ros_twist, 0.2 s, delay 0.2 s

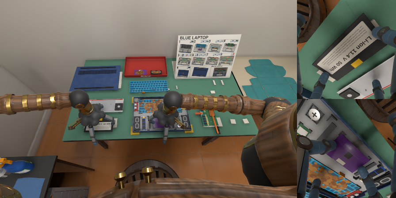R 406 -152 32, 7 5 -100, 14 99 6, 78, tips 0 -43 178, 116 0 177, 0 55 180, -116 0 177. L 462 228 31, 1 0 -100, 15 99 0, 143, tips 0 83 180, 116 0 177, 0 -80 179, -116 0 177. Base. Head -10 58. Camera 103 -11 815, 52 -9 -85, -17 -98 0

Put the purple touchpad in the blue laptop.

right_twist: {linear: {x: -0.009, y: 0.005, z: 0.001}, angular: {x: -0.02, y: 0.01, z: 0.00}}
right_gripper: {position: 0.064}
right_thumb: {thumb_x: 0.000, thumb_y: 0.000, thumb_z: 0.000}
right_index: {index_x: 0.000, index_y: 0.000, index_z: 0.000}
right_middle: {middle_x: 0.000, middle_y: 0.000, middle_z: 0.000}
right_ring: {ring_x: 0.000, ring_y: 0.000, ring_z: 0.000}
left_twist: {linear: {x: 0.000, y: 0.000, z: 0.000}, angular: {x: 0.00, y: 0.00, z: 0.00}}
left_gripper: {position: 0.127}
left_thumb: {thumb_x: 0.000, thumb_y: 0.000, thumb_z: 0.000}
left_index: {index_x: 0.000, index_y: 0.000, index_z: 0.000}
left_middle: {middle_x: 0.000, middle_y: 0.000, middle_z: 0.000}
left_ring: {ring_x: 0.000, ring_y: 0.000, ring_z: 0.000}
cmd_vel: {linear: {x: 0.000, y: 0.000}, angular: {z: 0.00}}
head: {pan: 0.00, tilt: 0.00}
